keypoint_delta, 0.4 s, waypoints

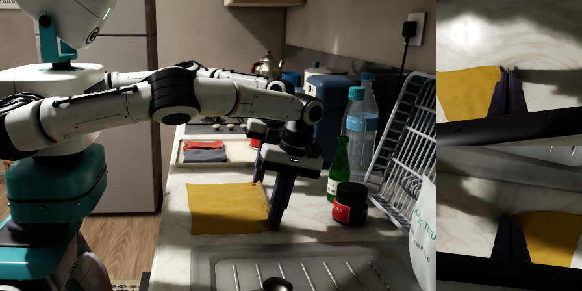R 130 422 822, -20 98 -1, -98 -20 -6, 2. L 116 422 1069, -20 98 -1, 98 20 6, 3. Base. Camera 446, 0 29 96, 100 0 0

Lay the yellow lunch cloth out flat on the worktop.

R502501500494499499503501500 L501501500505501500496499499 B500500500
